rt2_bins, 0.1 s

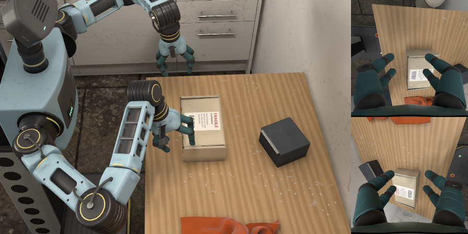R 441 -156 997, 38 1 -93, -93 -2 -38, 60, tips 19 -38 131, 19 38 131, -19 38 131, -19 -38 131. L 446 141 989, 13 -1 -99, 99 2 13, 61, tips 19 38 131, 19 -38 131, -19 -38 131, -19 38 131. Base. Camera 421 -910 2039, 1 63 -78, 100 -3 -1

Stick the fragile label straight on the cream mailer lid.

0 128 128 128 128 128 128 119 128 128 128 128 128 128 128 128 128 128 128 128 128 129 128 128 128 128 118 128 128 128 128 128 128 128 128 128 128 128 128 128 128 128
